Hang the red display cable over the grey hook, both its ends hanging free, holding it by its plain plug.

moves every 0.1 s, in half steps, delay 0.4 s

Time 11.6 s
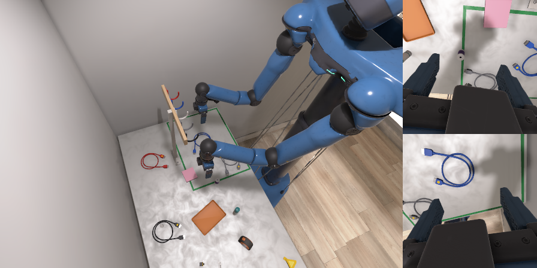C559 R509777450500600500474500596094e585742459 L515777363499600499473501596094e593735359

hold
R496490500500500504500 L494490496502500502500
R490476499497500508500 L487476491506502506500
R482456501495498516500 L473456482513504513500
R472438500495498522500 L462438475517504519500
R470430498494500526500 L458430471518504523500
R470430498494500526500 L458430471518506523500
R474442500495498520500 L464442475515504517500
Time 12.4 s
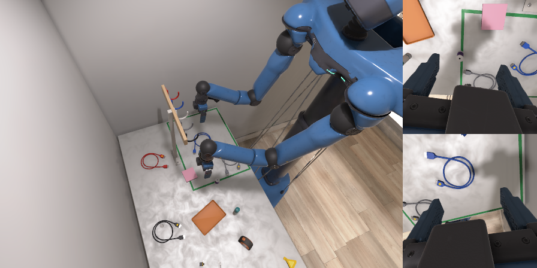C559 R508773450496600499473500596094e585742459 L513773362496600503474496597094e592735359

R482460501497498514500 L475458484511502513500
R490478501497500508500 L487478491507502509500
hold
L500498500500500500500
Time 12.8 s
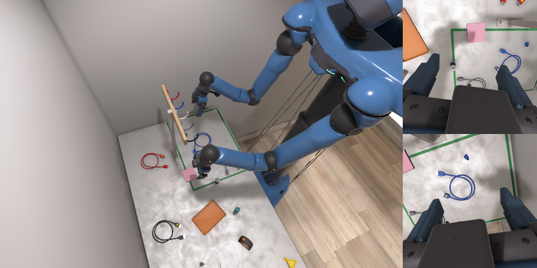C559 R501758449477597494473500596094e583742459 L504758355480597517480479596094e589733353

R500500500
hold
R500502500 L500502500
R500510500e502510500 L500510500e500510500
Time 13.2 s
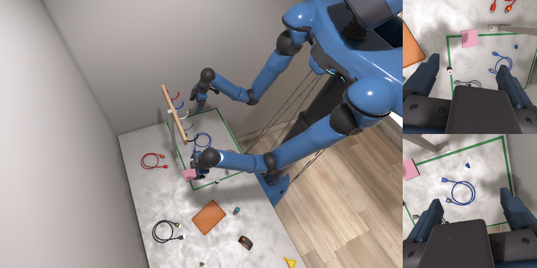C559 R499754449472596492472500596094e582742459 L501754354475595521482474595094e587732351

R500520500e500522500 L500520500e498522500
R502528500e500532500 L500528500e498532500
R500536500e500538500 L500536500e500538500
R500546500e504542500 L500546500e502542500
R500552500e508542501 L500552500e504544500
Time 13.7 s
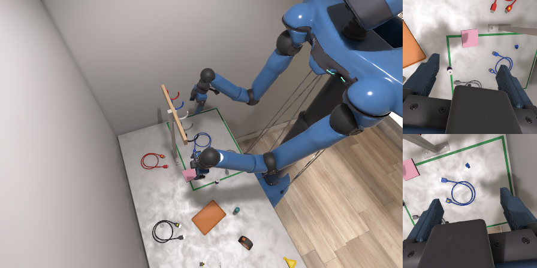C559 R499755449472596492472500596094e582742460 L501755354476595521482474595094e587733351

R500546500e504540500 L500546500e502542500
R502538500e502540500 L500538500e500540500
R502536500e500540500 L500538500e500540500
R500540500e502540500 L502540500e500540500
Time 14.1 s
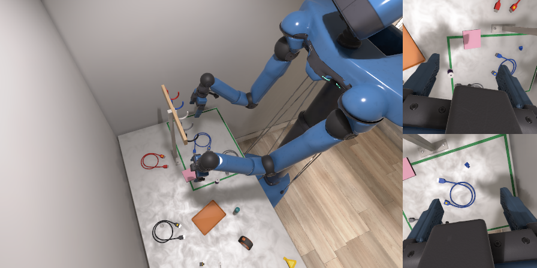C559 R499764449472596492472500596094e582750460 L501764354476595521482474595094e587741351

R500538500e500540500 L502538500e500540500
R500538500e500540500 L500538500e500540500
R500538500e500540500 L500538500e498540500
R500540500e500540500 L500538500e500540500
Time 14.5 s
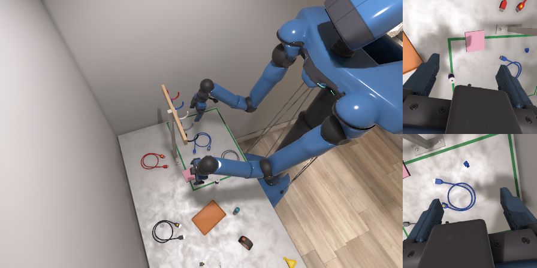C559 R499773449472596492472500596094e583760460 L501773354476595521482474595094e587750351

R500538500e500540500 L500536500e500540500
R500538500e500540500 L500538500e500540500
R500540500e502540500 L500540500e500540500
R500540500e502540500 L500542500e500540500
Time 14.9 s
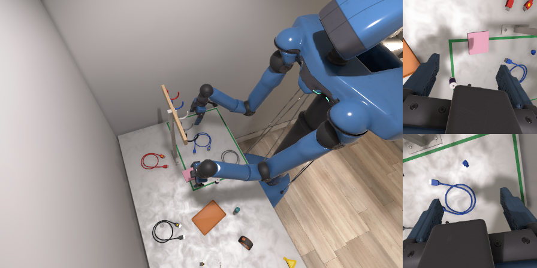C559 R499782449472596492472500596094e583769460 L501782354476595521482474595094e587759351

R502538500e502540500 L502540500e500540500
R500538500e500540500 L502538500e500540500
R500538500e500540500 L500538500e500540500
R500538500e500540500 L500538500e498540500
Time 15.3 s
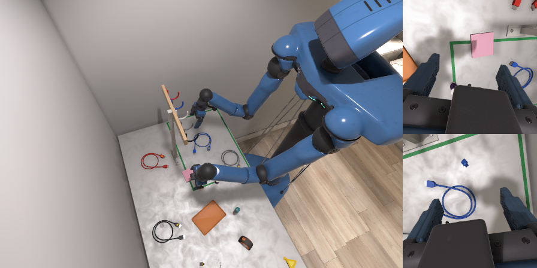C559 R499791449472596492472500596094e583777460 L501791354476595521482474595094e587768351

R500538500e500540500 L500536500e498540500
R500538500e500540500 L500538500e500540500
R500536500e500540500 L500536500e498538500
R502528500e496538500 L500530500e496538500
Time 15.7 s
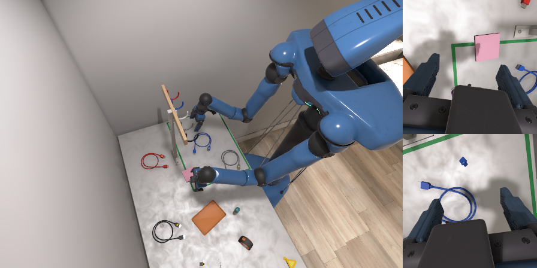C559 R499800449472596492472500596094e583786460 L501800354476595521482474595094e588777351

R502518500e494530500 L500518500e496528500
R500508500 L500508500
hold
hold
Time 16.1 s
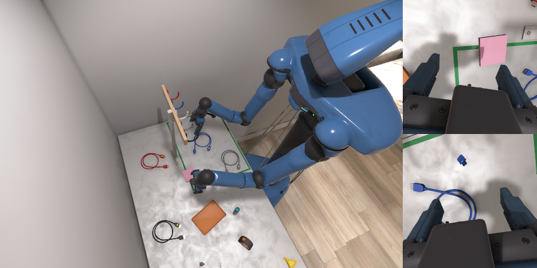C559 R499809449472596492472500596094e583795460 L501809354476595521482474595094e587786351

hold
hold
L487502511498502502460
L470504526496502506460
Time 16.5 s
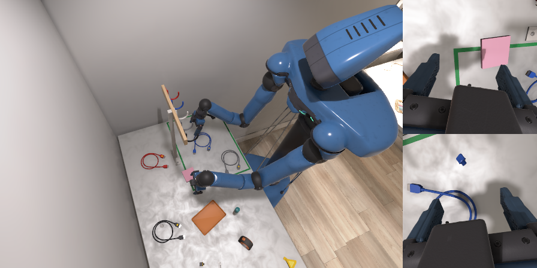C559 R499811449472596492472500596094e582799459 L501811354476595521482474595094e587789351

L449506543493504512460
L436508556491506513500
L428506561491508515500
L424508563491508517470
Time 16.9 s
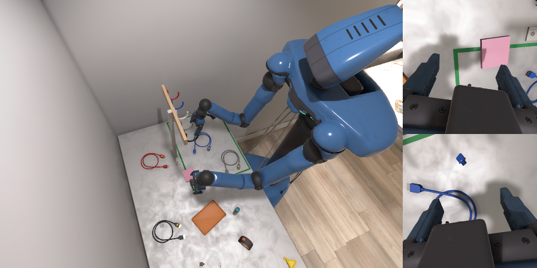C559 R499811449472596492472500596094e582799459 L500812355475595521483475595094e586789351

L423508565491506517500
L425506565491506517500
L428504561491506517500
L434504556491506515500
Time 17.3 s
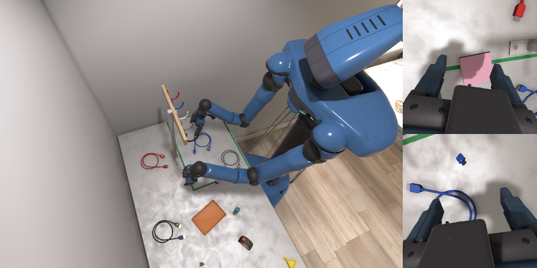C559 R499811449472596492472500596094e582799460 L486813366468593516489479597066e580785357

L451504543493504512500
L468502528495504508500
L483500513498502506500
hold
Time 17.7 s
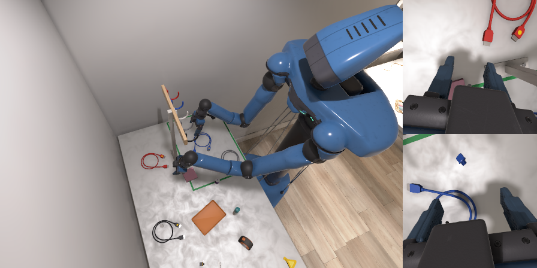C559 R499811449472596492472500596094e582799459 L469815380457590511496486599050e572778364

hold
hold
L490518503500500500490
L480538505
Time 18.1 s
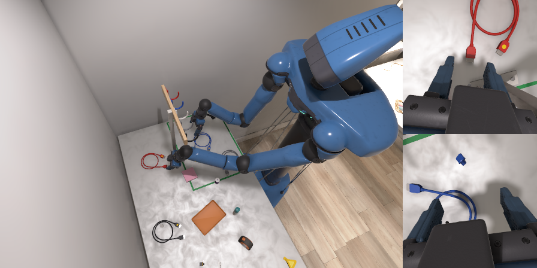C559 R499811449473596492472500596094e582799460 L461816386452587509500490599050e568773368

L474550506500498500500
L472554506
L478542506
L488526503
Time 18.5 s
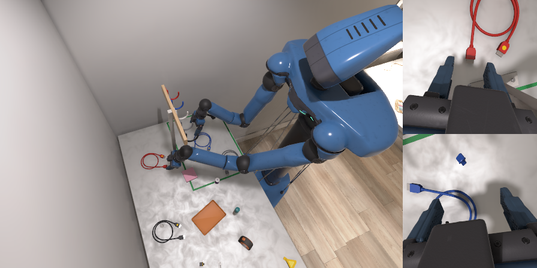C559 R499811449472596492472500596094e582799459 L460817387452587509500490599050e567773368

L494512502
hold
hold
hold
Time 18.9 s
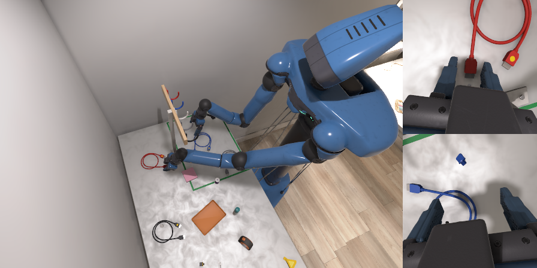C559 R499811449473596492472500596094e582799459 L454828388452587508499490599040e561765370

L500504500502500500460
hold
hold
hold
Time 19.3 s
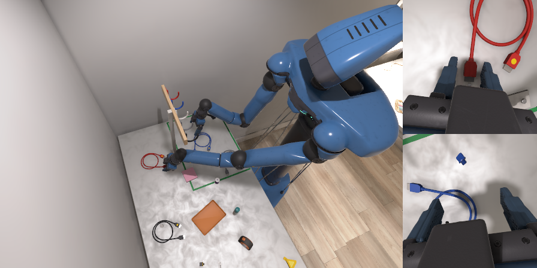C559 R499811449472596492472500596094e582799460 L454829388452587508499490600040e559763370

hold
hold
hold
hold
